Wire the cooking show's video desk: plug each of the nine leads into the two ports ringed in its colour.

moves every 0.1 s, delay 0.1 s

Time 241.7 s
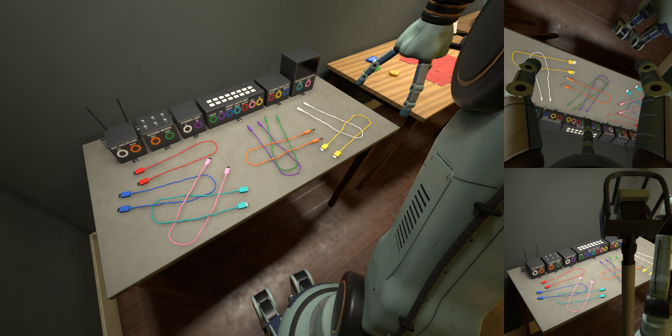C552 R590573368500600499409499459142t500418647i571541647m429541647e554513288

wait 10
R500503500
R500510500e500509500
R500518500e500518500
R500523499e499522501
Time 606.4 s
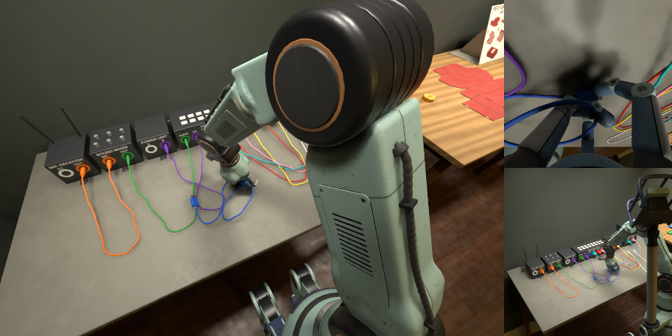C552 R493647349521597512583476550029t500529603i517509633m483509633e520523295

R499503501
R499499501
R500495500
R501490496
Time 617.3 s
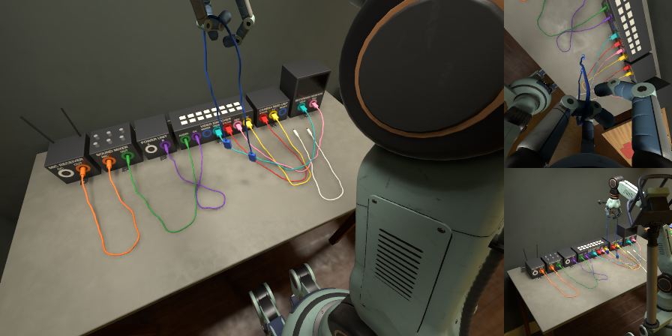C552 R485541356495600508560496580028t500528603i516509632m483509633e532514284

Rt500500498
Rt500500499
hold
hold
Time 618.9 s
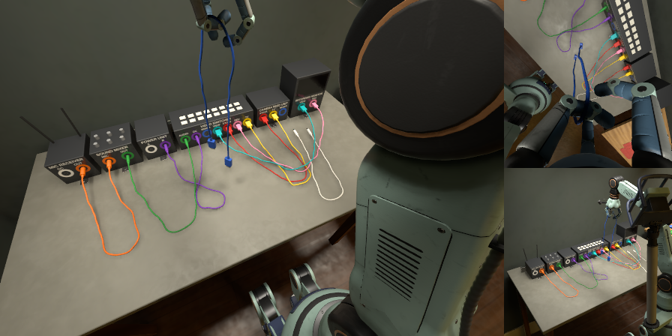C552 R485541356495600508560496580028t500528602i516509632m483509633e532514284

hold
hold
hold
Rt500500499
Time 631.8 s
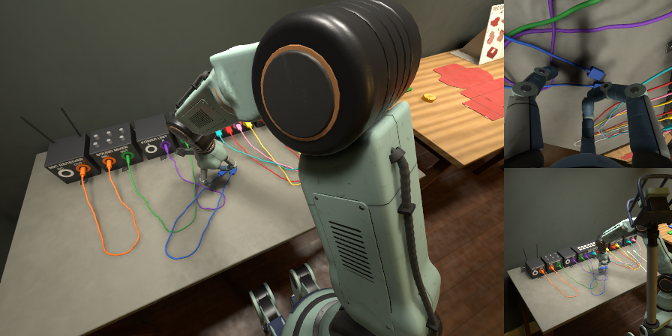C552 R475636353515597519557476579028t500447650i507501625m493502625e517523293

Rt500530497
Rt500535497
Rt500534494
Rt500533486
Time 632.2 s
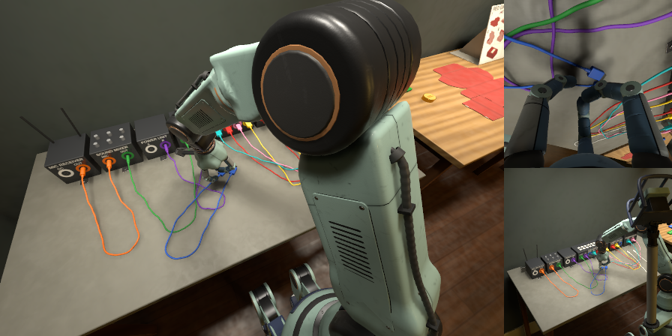C552 R475636353515597519557476579010t500477648i507496623m493496623e517523293

Rt500532483
Rt500529481
Rt500526478m516498486
Rt500526476i484498487
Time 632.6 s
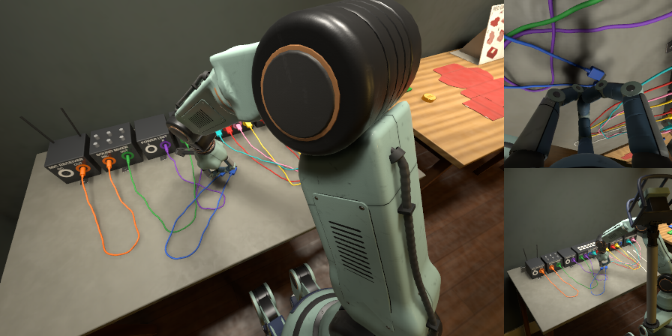C552 R475636353515597519557476579000t500502638i507497622m493498623e517523293

Rt500524476
hold
Rt500522477
R499501500
R496507501
R493515502
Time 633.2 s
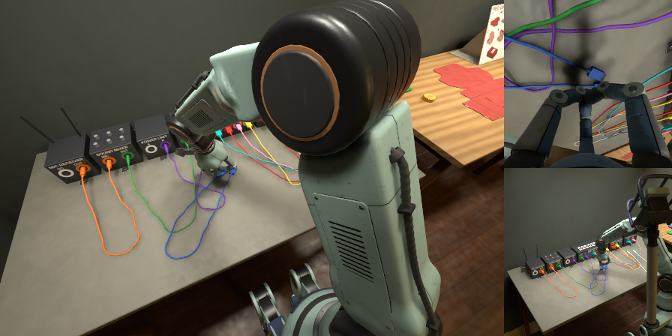C552 R475636353515597519557476579000t500506636i507499621m492500621e517523293

R491525502
R491529502
R494522501
R498513500
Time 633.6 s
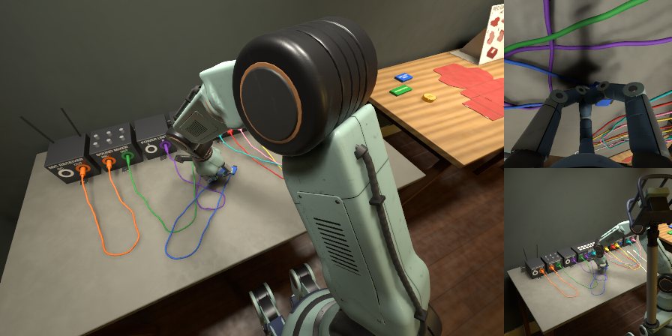C552 R472646354515597519557476579000t500506636i507500621m492500621e512528297

R500508500t500520478
Rt500521478
R501506501t500517483
Rt500517484
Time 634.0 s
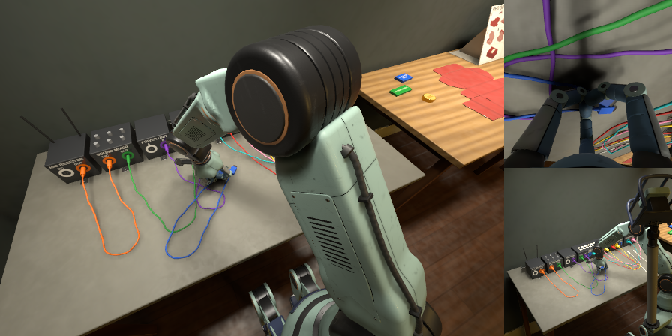C552 R471648354515597520557475579000t500508632i507500619m492501619e511530298

R501504501
R501501501
R501499501
R501499501
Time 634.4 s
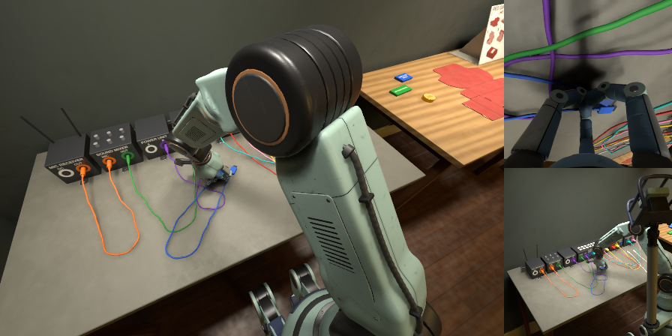C552 R471648354515597520557475579000t500508633i507500619m492501620e511529298

hold
hold
Ri488497501m512497501
hold
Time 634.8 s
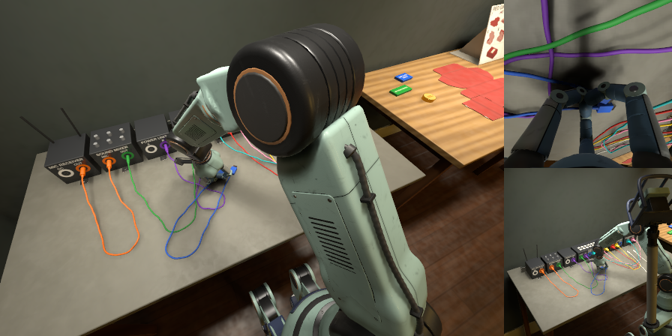C552 R471647354515597519557476579000t500507634i507500619m492501620e511529298

hold
Ri488497501m512497501
hold
hold
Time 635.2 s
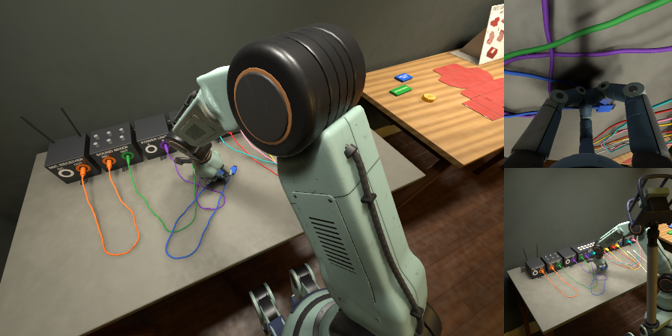C552 R471647355515597519557476579000t500506636i507500621m492501622e511529298

hold
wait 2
Rt500495493i510509511m491508510
Rt500478498
Ri511509511m490508510
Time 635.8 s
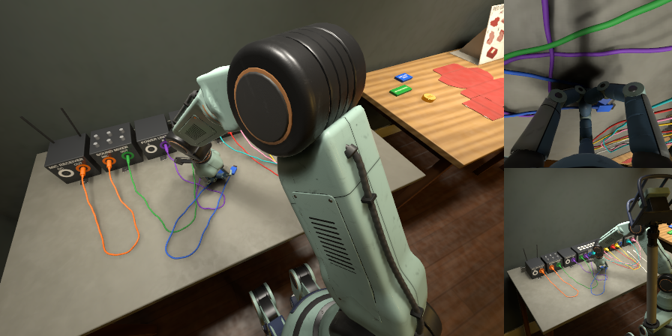C552 R471647354515597519557476579000t500502636i507499622m492500622e511529298

Rt500483499
Rt500488499i503504503m497504503
R500500499t500490499
R500496500t500492499i501503502m500502501
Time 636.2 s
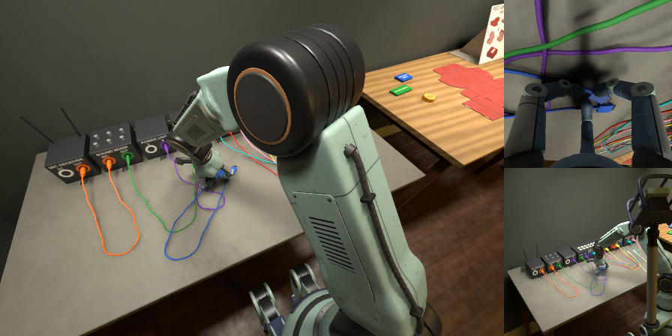C552 R471647354515597519557476579020t500483632i516508631m483508632e511529298

R500491499500501500500t500494500
R503483496500503500500
R505477493500504500500t500502501
R506478493500504500500t500505501i500499500
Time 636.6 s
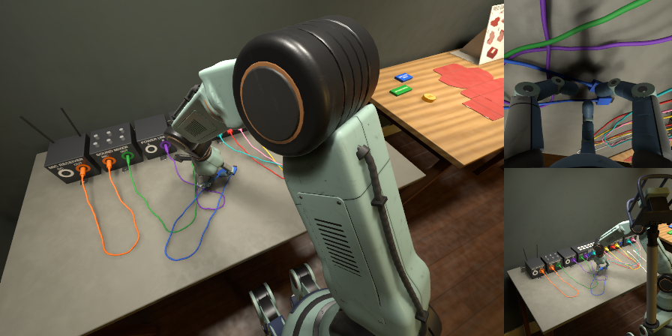C552 R472642353515597519559476577026t500476632i517510633m483509633e513527296

R505484494500504500500
R502492496
hold
R500500500
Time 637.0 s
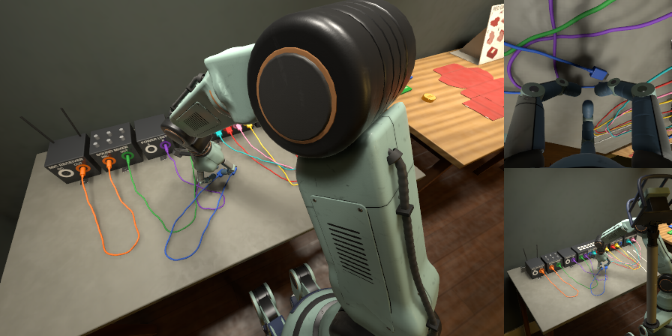C552 R474636351516597518562476575022t500481633i517509633m483509633e516523293

hold
Rt500506504
Rt500516504
Rt500521495
Rt500526483
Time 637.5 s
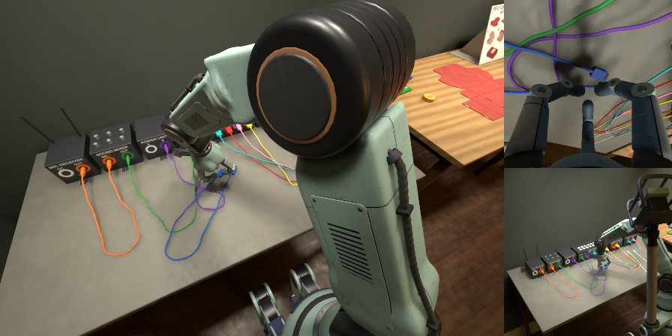C552 R474636351516597518562476575016t500490636i517509633m483509633e516523293

Rt500525480
Rt500522478
Rt500518480
Rt500511486
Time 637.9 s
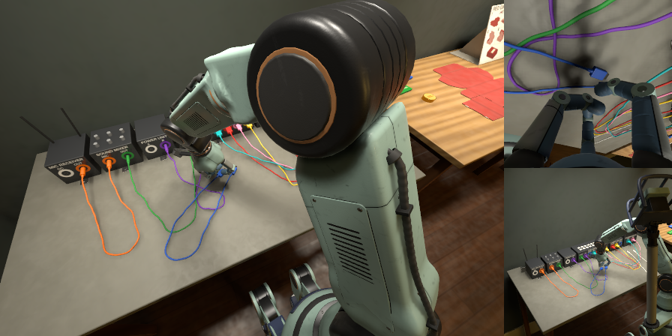C552 R474636351516597518562476575023t500520613i517509633m483509633e516523293

hold
hold
R497506502
R494514504500499500500
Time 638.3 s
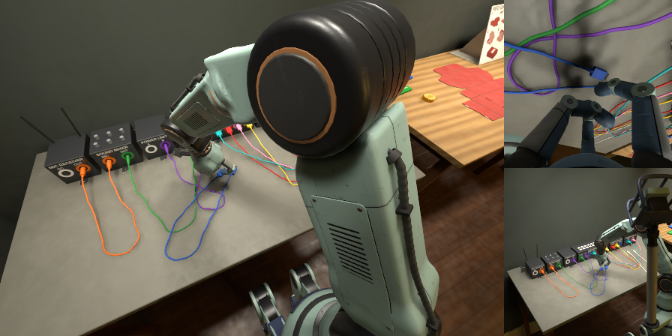C552 R474636351516597518562476575028t500528602i517509633m483509633e516523293

R491522506500498500500
R491526506
R494522503500499500500
R498514501
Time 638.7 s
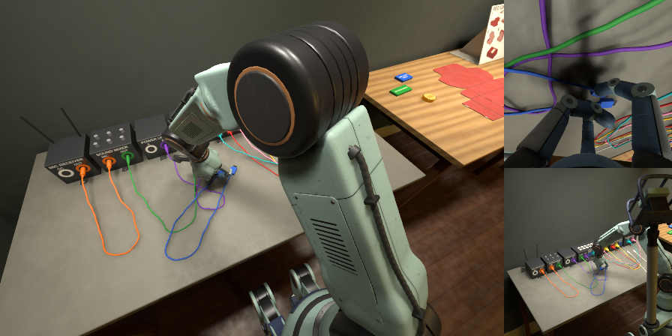C552 R470646353516597518561476576028t500528602i517509633m483509633e512528297

R500506500
Rt500500499
hold
R500500500
Rt500500501i490495502m510495502
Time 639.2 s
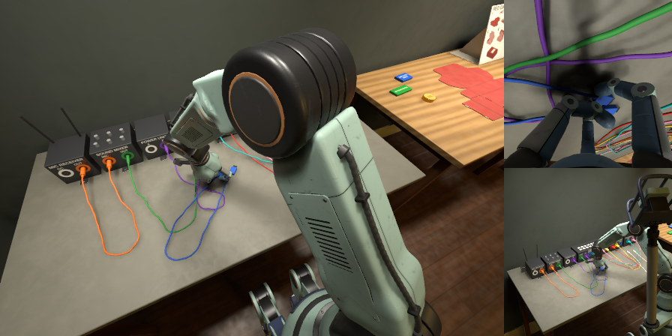C552 R470649353516597518560476576028t500528601i517509633m483509633e510530298

Ri489494500m511494500
Ri486492494m514492494
Ri485491489m515491489
Ri484492485m516492485
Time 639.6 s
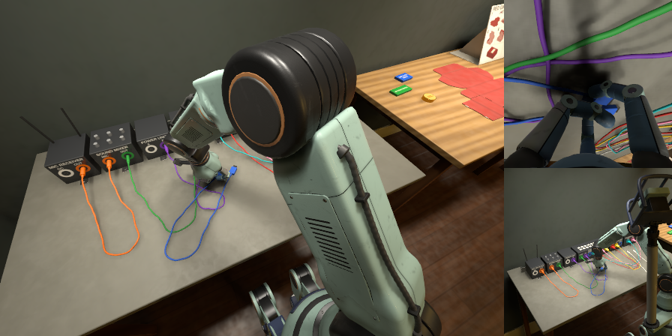C552 R470649353516597518560476576015t500528602i509503633m491503633e510530298

Ri483495485m517494485
Rt500500499i482498485m517497485
Ri483499487m517499487
Ri483500488
